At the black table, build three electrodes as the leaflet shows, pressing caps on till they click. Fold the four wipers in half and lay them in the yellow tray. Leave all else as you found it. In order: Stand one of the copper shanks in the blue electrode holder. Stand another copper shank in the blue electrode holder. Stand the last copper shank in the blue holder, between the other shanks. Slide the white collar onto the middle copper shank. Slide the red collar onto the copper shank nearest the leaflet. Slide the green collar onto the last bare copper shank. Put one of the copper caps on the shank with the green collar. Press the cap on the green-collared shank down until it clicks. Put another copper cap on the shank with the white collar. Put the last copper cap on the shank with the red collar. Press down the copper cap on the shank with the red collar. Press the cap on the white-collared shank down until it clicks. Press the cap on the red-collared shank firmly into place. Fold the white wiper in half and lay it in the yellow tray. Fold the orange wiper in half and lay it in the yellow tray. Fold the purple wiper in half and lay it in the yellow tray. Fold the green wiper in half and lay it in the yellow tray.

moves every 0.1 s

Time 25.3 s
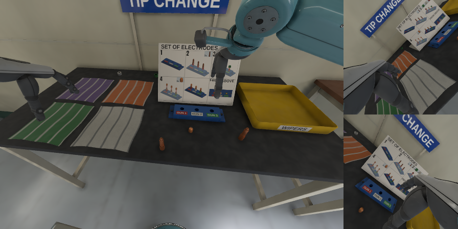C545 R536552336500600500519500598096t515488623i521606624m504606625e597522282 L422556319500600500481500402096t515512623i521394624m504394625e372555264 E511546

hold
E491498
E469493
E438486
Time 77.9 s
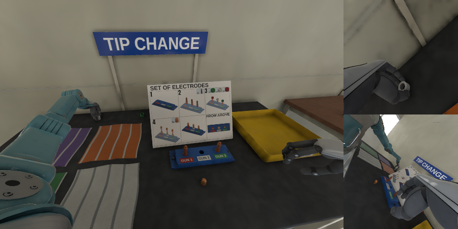C534 R592579305467592521422461549035t515522624i521572625m504572625e620560217 L383614412500600500515500401021t515472624i521435625m504436625e407564320 E534534

R496500500 L500486500
R493500501500498500500 L500479500
R492500501500497500500 L501475499
R490499501500496500500 L503471498
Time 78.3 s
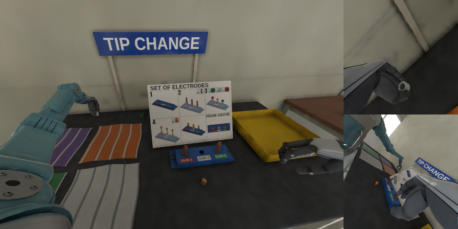C534 R589579305466592520420461546035t515522624i521572625m504572625e620560218 L383605412500600500515500401021t515472624i521435625m504436625e405561319 E534534

R489499501500495500500 L507470496
R487499501500495500500 L517474490500503499500
R487499502500495500500 L527480484500507499500t500488497
R486499502500494500500 L535486480499509500500t500486496i500509498e483507480
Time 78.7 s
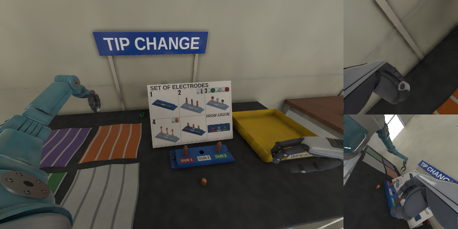C534 R584579305465592518417461541035t515522624i521572625m504572625e618560221 L390595408500600501511501401021t515472624i521435625m504436625e398560313 E534534

R486499502500494500500 L539488478499509500500t500484496m501506498e490514484
R487500502500495500500 L539490478500508499500t501483495i500510497
R486499501500495500500 L538490477500508499500m500507498
R486499501500494500500 L539490477499508499500
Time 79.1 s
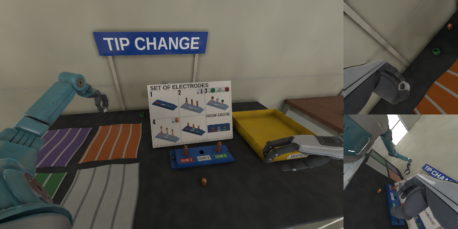C534 R577579306464592514414461533035t515522624i521572625m504572625e617560225 L408590397500600501497501400021t515472624i521436625m504436626e395566307 E534534

R486499502500494500500e496496510 L539490478499509499500
R487499503500495500500 L539490478499509499500
R486499502500495500500 L539490477499508500500
R486500501500495500500 L539490478500508500500
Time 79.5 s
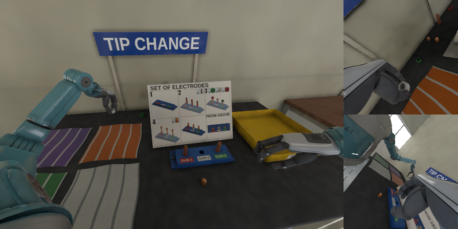C534 R571578307463592511412461526035t515522624i521572625m504572625e615560229 L425585388499600500485500401021t515472624i521436625m504436626e395569305 E534534

R487499502500495500500 L539490478500509499500
R486499502500494500500 L539490478499509499500
R486499502500494500500 L539490478499509499500
R486499502500495500500 L539490478499508499500
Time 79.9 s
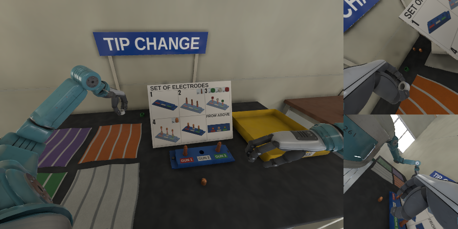C534 R565578307462592508410461518035t515522624i521572625m504572625e612560234 L442581378500600500472500404021t515472624i521436625m504436626e395569306 E534534

R486499501500495500500 L539489478500508499500
R486499501500495500500 L539489478500509500500
R487499502500495500500 L538489479500509500500
R488499502500495500500 L535490481499507499500e498475508
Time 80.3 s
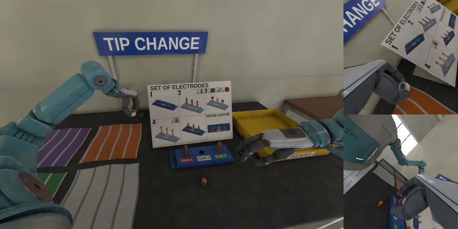C534 R560578308462592505409461512035t515522624i521572625m504572625e609560238 L458577369499600500461500408021t515472624i521436625m504436626e396563309 E534534

R489499502500495500500 L531492483499506499500e498475507
R491499501500496500500 L525493486500506499500
R493499501500497500500 L521494489500505499500
R494500501 L516496491500503499500t502486496i499508497m501506497
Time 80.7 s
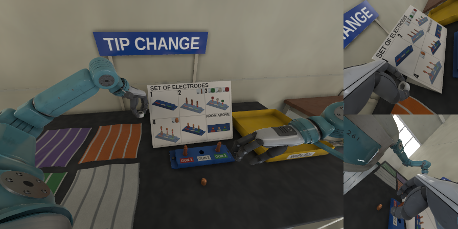C534 R556577308461592503408461507035t515522624i521572625m504572625e607559241 L468574363500600500454500411021t515472624i521436625m504436626e396554312 E534534

R496500501500499500500 L511496494500502499500t501489497i499506498m501505498
R498500500 L506498497
hold
hold
hold
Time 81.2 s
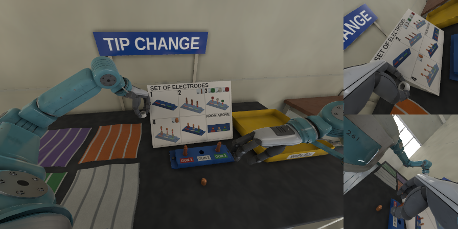C534 R555577308461592503408461506035t515522624i521572625m504572625e606559242 L470573362500600500453500412021t515472624i521435625m504436625e398555314 E534534

R499497500 L500497500e500496500
R499490499e489505503 L500490499e499490499
R499481499e480505505 L499481499e500484498
R500476499500500500500e478497505 L499475499e502482499
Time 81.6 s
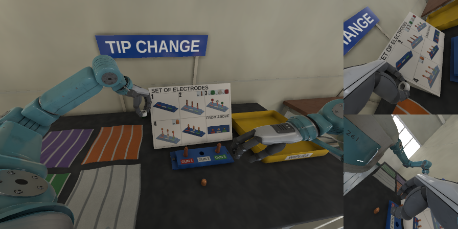C534 R556576309461592503408461506035t515522624i521572625m504572625e603564244 L471573363500600500453501412021t515472624i521435625m504436625e398555315 E534534

R500473500e479489505 L499473500e505483501
R500476500e482486505 L500476501e505484501
R500479500e483485504 L501479501e504485500
R501483501e483485503 L501483500e503485499
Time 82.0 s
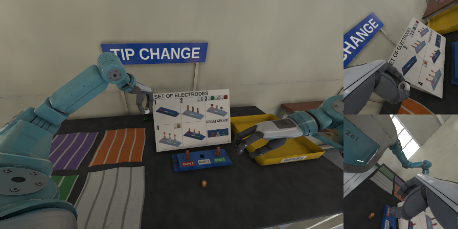C534 R558575313461592503408461506035t515522624i521572625m504572625e598569249 L474572367500600500453500412021t515472624i521435625m504436625e403558319 E534534

R501490501e484488502 L501490500e501487497
R500498501e489496502
L500501501
hold
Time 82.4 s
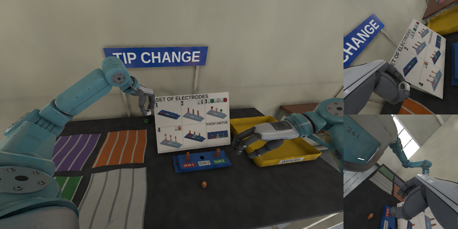C534 R559578315461592503408461506035t515522624i521572625m504572625e594570251 L475574368500600500453500412021t515472624i521435625m504436625e404559319 E534534

R500498500500500500500
hold
E496499
E481499
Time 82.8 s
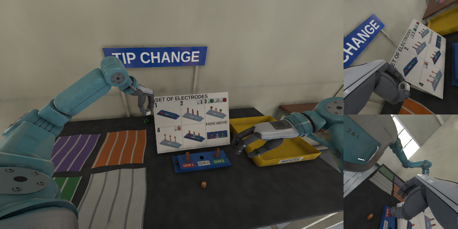C534 R559578315461592502408461506035t515522624i521572625m504572625e594570252 L474574368500600500453500412021t515472624i521435625m504436625e404559319 E534534

E457499
E429498
E402497
E378497
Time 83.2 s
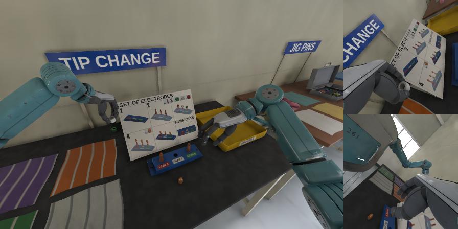C534 R528578329462592490411461475035t515522624i521572625m504572625e582570280 L430574352500600500485500401021t515472624i521435625m504436625e380559282 E515534

E358497
E344496
E335496
E333495
